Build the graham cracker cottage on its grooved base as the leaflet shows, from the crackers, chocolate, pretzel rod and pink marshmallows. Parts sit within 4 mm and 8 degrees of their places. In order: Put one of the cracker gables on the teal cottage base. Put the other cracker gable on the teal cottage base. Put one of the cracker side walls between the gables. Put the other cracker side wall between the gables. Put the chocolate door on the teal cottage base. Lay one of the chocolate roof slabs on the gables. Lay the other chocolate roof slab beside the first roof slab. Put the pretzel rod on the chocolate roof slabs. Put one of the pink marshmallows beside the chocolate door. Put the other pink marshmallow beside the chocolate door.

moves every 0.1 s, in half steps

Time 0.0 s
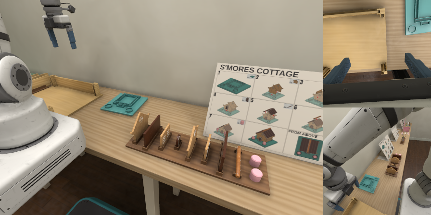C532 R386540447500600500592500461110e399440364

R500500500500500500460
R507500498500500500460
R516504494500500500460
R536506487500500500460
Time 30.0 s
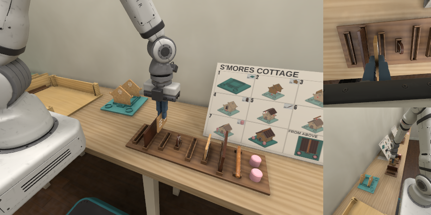C532 R499584370500600500592500460006e448448353

R450430568
R446436573
R441448578502498500500
R438462581
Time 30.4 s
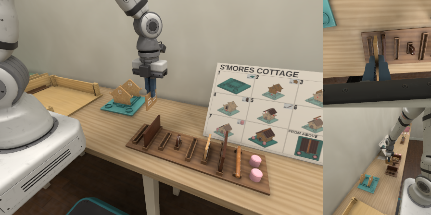C532 R488571384500600500592500462006e434442354

R437480587
R436492591502498500500
R433502592
R431504592500498502500
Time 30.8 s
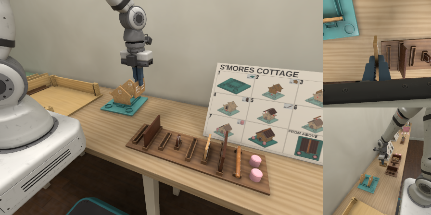C532 R475568402500600500593500463006e427441359

R431506594500498502500
R431506594
R431506594502498500500
R433506594
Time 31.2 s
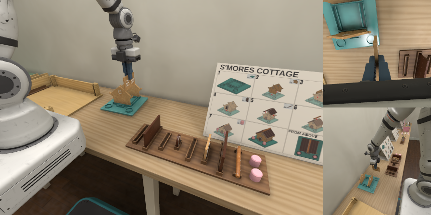C532 R462569420500600499593500464006e424443368

R433506594502498500500
R433508592
R434512588501498502500
R439520584501498502500
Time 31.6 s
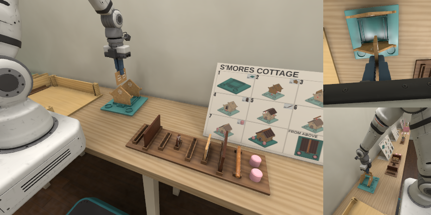C532 R448570439500600500594500465006e421446378

R451536570
R464556551
R479572528
R491576512
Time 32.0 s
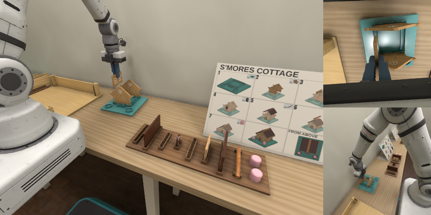C532 R440581450500600500594500466006e420453390

R497564503
R500546500
R500526500
R500512500
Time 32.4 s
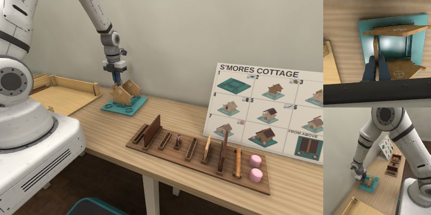C532 R440591450499600500594501466006e422457396

hold
R500500500
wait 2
R500504498
R500512498500498498500
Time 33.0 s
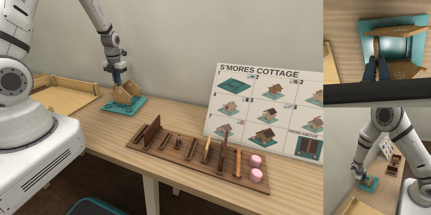C532 R440592450500600500594501466006e422458397

R502522500
R500530500499500498500
R500532500
R500530500
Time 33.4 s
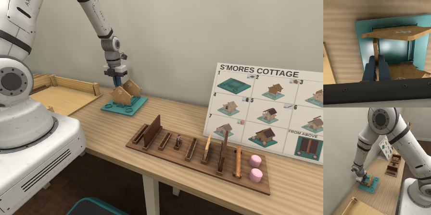C532 R440597450501600500594499466006e423461400

R500524500
R500518500
R500512500
R500508500
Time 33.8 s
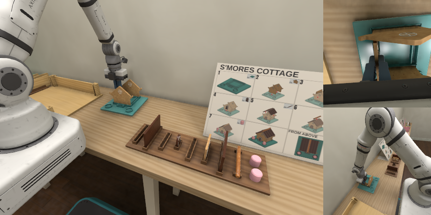C532 R440601450501600500594499466006e424463403

hold
hold
R500500500500498500510
R500500500500498500509
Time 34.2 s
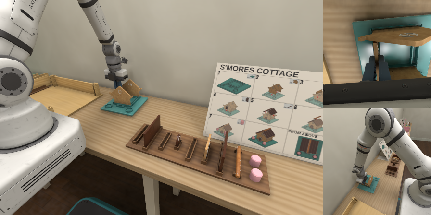C532 R440602450501600500594499466006e424463403

R500500500500500500500
hold
hold
hold
R500490500
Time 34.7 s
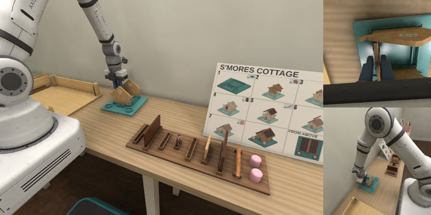C532 R440602450501600500594499466015e424463403

R500478498
R501460496
R506446491
R517436482
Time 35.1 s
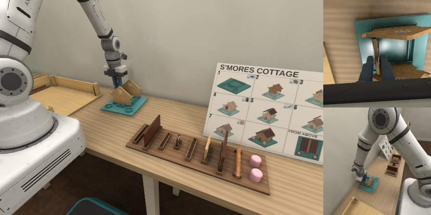C532 R441595449501600500594499466015e423459399

R531434467500500500503
R550442449
R564454436
R572462428498502501500
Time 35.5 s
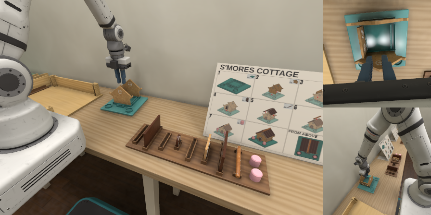C532 R450583440501600500594499466018e425451386

R575466424
R576472422500502500500
R578480421
R578492419
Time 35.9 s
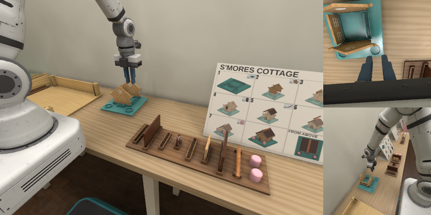C532 R465577425500600501594500465018e429447375

R580500419498502500500
R580506419
R580510419498502500500
R581512417
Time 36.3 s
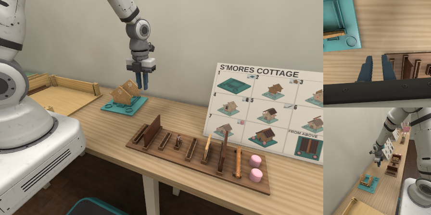C532 R481578408500600500593500464018e436447368

R581512417499502498500
R581512417
R580512419
R582512420500502500500
